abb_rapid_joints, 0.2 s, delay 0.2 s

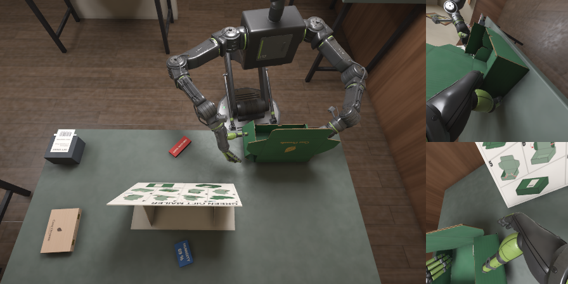R joints 93 65 -87 86 105 -51 78, 593 -280 889, 15 86 -49, 77 -41 -48, 96, tips 15 -12 123, 21 105 124, 4 106 125, -13 106 122, -28 104 103. L joints 77 26 -69 68 105 -60 -75, 612 43 799, 38 -18 -91, 16 98 -13, 6, tips 16 -43 123, 21 -64 125, 4 -65 125, -13 -67 120, -27 -68 109. Torso joints 227. Base. Camera 990 -486 1763, -45 9 -89, 18 98 1
T_ROB_R: MoveAbsJ [93.0,64.7,-86.7,86.4,104.8,-50.9,77.9], vmax, fine, tool0;
T_ROB_R: g_MoveTo 96.0;
T_ROB_R: Set_thumb [14.9,-12.3,123.0];
T_ROB_R: Set_index [20.7,105.3,124.3];
T_ROB_R: Set_middle [4.0,106.2,125.3];
T_ROB_R: Set_ring [-12.8,106.0,121.9];
T_ROB_R: Set_little [-28.0,103.6,102.7];
T_ROB_L: MoveAbsJ [77.3,26.3,-69.3,67.7,105.2,-59.8,-74.5], vmax, fine, tool0;
T_ROB_L: g_MoveTo 6.1;
T_ROB_L: Set_thumb [15.8,-43.4,122.8];
T_ROB_L: Set_index [20.7,-64.3,124.6];
T_ROB_L: Set_middle [3.7,-64.7,125.5];
T_ROB_L: Set_ring [-12.5,-66.8,120.1];
T_ROB_L: Set_little [-27.4,-68.1,108.9];
Set_torso [227.4];
Set_base [0.0,0.0,0.0];

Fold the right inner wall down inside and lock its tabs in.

T_ROB_R: MoveAbsJ [93.0,64.8,-86.7,86.4,104.8,-50.8,77.8], vmax, fine, tool0;
T_ROB_R: Set_thumb [15.1,-11.8,123.7];
T_ROB_R: Set_index [20.6,105.3,124.5];
T_ROB_R: Set_middle [4.0,105.4,124.9];
T_ROB_R: Set_ring [-12.7,106.6,121.7];
T_ROB_R: Set_little [-28.0,104.1,102.4];
T_ROB_L: MoveAbsJ [77.3,26.3,-69.3,67.7,105.0,-59.8,-74.4], vmax, fine, tool0;
T_ROB_L: g_MoveTo 0.0;
T_ROB_L: Set_thumb [18.5,-49.1,120.9];
T_ROB_L: Set_index [20.6,-62.4,123.8];
T_ROB_L: Set_middle [3.8,-62.0,124.7];
T_ROB_L: Set_ring [-12.5,-68.2,121.2];
T_ROB_L: Set_little [-27.5,-67.5,108.8];
